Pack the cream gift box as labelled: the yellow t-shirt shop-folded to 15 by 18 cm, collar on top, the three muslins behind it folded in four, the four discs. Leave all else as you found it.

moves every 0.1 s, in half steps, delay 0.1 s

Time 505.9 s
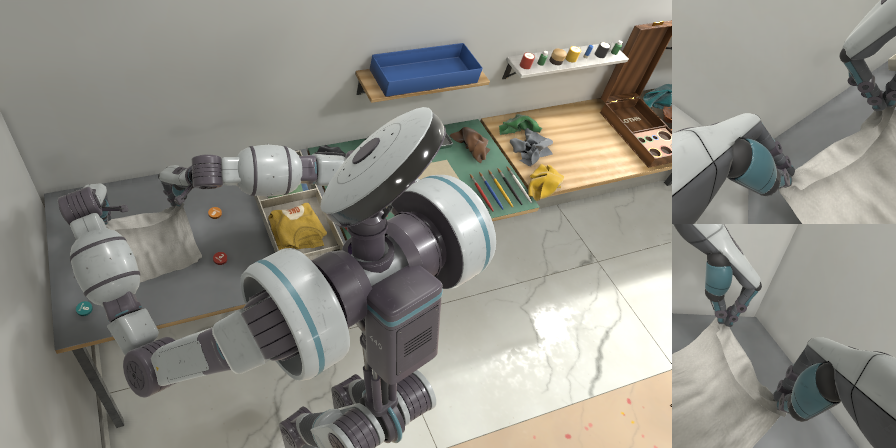C552 R414852540494600505424493565000t519551653i531559654m505563656e551803536 L364850521498600508528508404000t521449654i531439654m504438655e425833399

R483530543 L483528543
R488520533 L488522531
R495510516 L495512516
R500502506
L500498498
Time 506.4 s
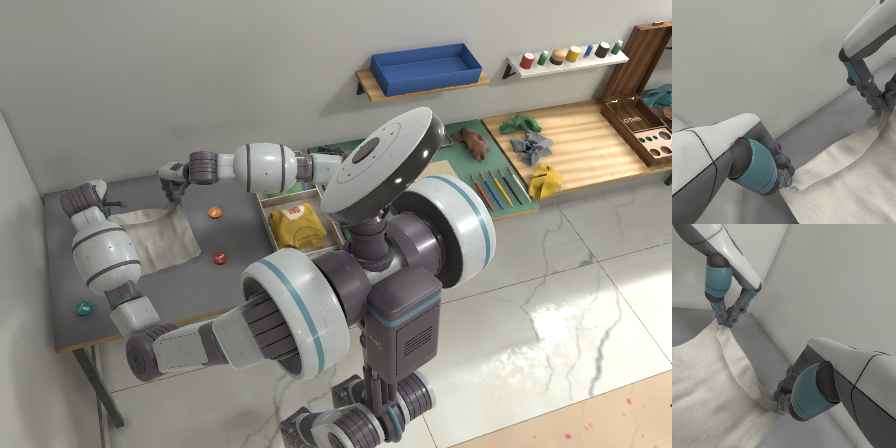C552 R411856547494600505424492565000t519551653i531559654m505563656e550803536 L361854527497600508528509404000t521449654i531439654m504438655e425832405

hold
hold
hold
hold
R505498490502500502500 L505498490
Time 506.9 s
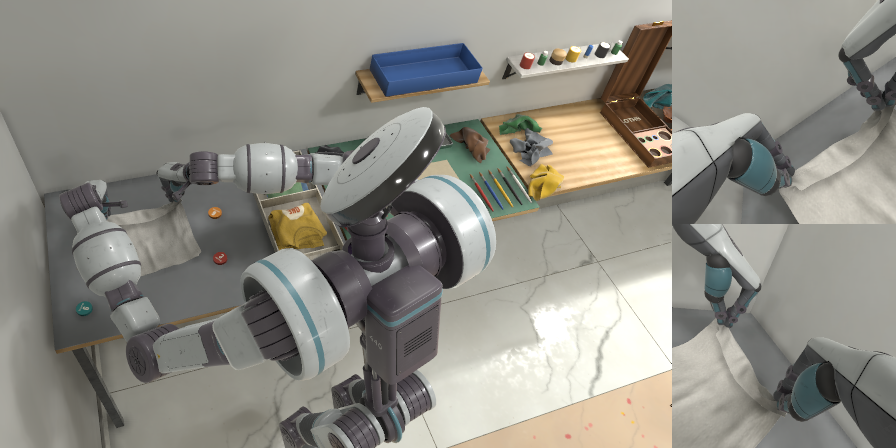C552 R411856547494600505424492565000t519551653i531559654m505563656e550803536 L361855527497600508528509404000t521449654i531439654m504438655e425832405

R509496481 L510496479502500500500
R516496469502500502500 L517496463504500500500
R519494461504500504500 L521496455506500500500e519526453
R521498455504500504500 L522500451506500502500
R520504451504500504500e518514497 L522504451
